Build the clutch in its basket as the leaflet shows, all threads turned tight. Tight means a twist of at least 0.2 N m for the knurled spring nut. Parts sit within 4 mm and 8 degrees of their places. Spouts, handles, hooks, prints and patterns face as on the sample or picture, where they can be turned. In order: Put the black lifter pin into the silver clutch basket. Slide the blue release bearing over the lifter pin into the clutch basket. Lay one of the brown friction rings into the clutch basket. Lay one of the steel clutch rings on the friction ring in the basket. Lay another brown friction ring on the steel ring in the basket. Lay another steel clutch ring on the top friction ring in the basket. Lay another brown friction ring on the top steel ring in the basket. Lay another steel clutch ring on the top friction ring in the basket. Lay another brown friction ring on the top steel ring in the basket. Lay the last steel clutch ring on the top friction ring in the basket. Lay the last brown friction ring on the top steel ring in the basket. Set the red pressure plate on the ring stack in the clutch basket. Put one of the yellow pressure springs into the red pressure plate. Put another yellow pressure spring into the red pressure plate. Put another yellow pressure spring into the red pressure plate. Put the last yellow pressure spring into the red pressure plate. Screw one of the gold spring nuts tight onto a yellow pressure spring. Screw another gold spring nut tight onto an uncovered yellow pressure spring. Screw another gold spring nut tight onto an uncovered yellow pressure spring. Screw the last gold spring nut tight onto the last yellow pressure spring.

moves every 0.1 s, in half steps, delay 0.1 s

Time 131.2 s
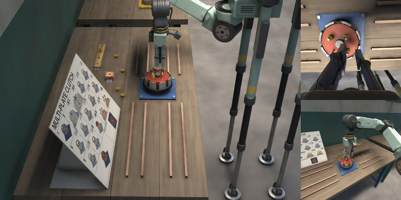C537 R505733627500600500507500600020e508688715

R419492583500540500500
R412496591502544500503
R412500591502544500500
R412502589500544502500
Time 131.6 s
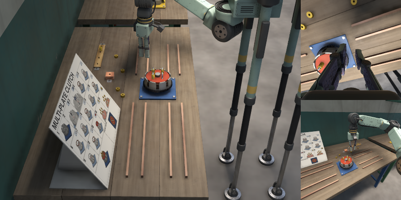C537 R488731645501600500536500593022e515689727

R412504591500544502500
R414506589502544500500
R412508591502544500500
R412510589502544502500
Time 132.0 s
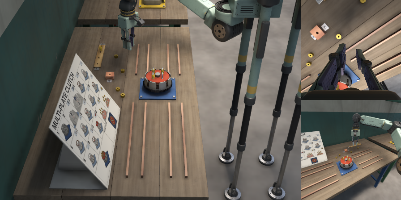C537 R470732664501600500564500577023e520690735

R412512591500544502500
R414516587500542502500
R414520587502542502500
R415524585502542502500
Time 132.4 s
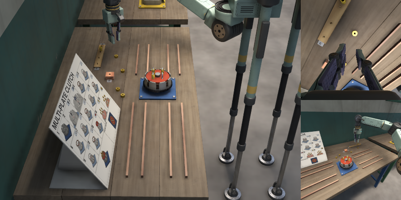C537 R451735682501600499584500554023e521692737

R419532583502540502500
R427540574502536500500
R450552548502524502500
R470558524502514502500
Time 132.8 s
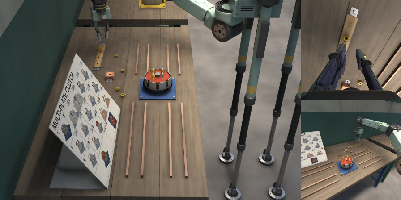C537 R435742699501600500596499528023e517696734

R489552507
R496536500
R500520500500500502500
hold
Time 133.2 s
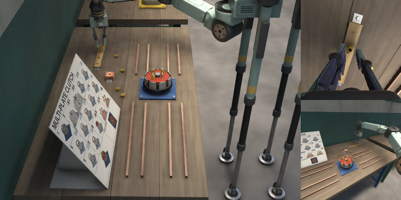C537 R433752701500600500597500525023e516701734

hold
hold
hold
R498506500
R498514500
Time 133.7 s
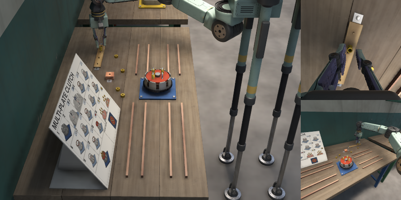C537 R433752701500600500597500525023e516701735

R498520500
R500520502
R500514502
hold
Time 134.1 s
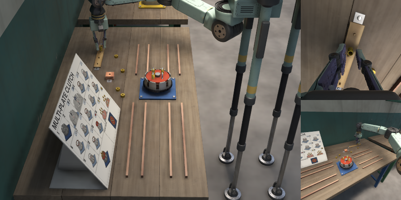C537 R433756701500600500597500525023e516703735

R500502500
R500502500500500500486
hold
hold
hold
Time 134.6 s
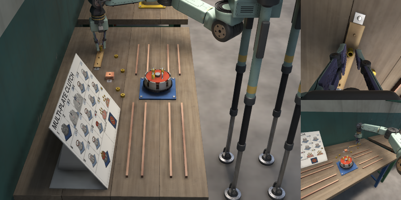C537 R433756701500600500597500525017e516704735

hold
hold
R500500500500500500495
R500498500500500500504
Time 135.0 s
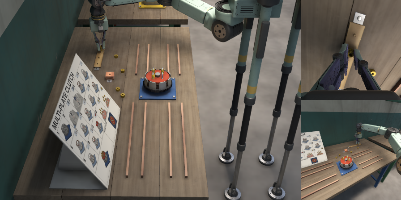C537 R433756701500600500597500525011e516704735

hold
hold
hold
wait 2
R500488500
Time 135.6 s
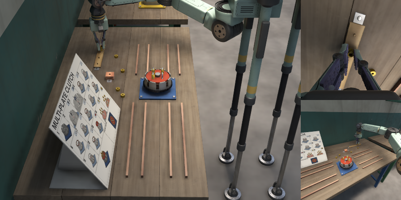C537 R433756701500600500597500525011e516704735

R502472496500498500500
R516454481500492500500
R533446461500484500500
R556446434500472500500
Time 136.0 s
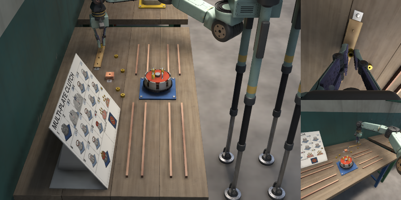C537 R435750698500600500596500528011e516701735

R571452416500464498500
R582460407500460498500
R585466403500458498500
R583472403498458498500
